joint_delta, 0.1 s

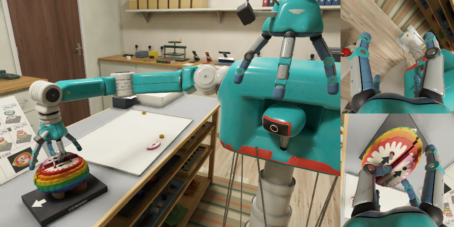R joints 30 81 -18 71 -99 96 -83, 415 -637 144, 0 -1 -100, -26 -97 1, 31, tips 0 -24 121, 75 0 122, 0 21 120, -78 0 121. L joints 123 19 -62 55 -69 114 -19, 418 -18 457, 0 0 -100, 0 -100 0, 126, tips 0 73 123, 73 0 123, 0 -73 123, -73 0 123. Torso joints 417. Base. Camera 865 -6 550, -84 -42 -35, -45 89 1

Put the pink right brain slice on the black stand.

R500500500500500500500502t500498500i500500500m500502500r498500500 B500500500
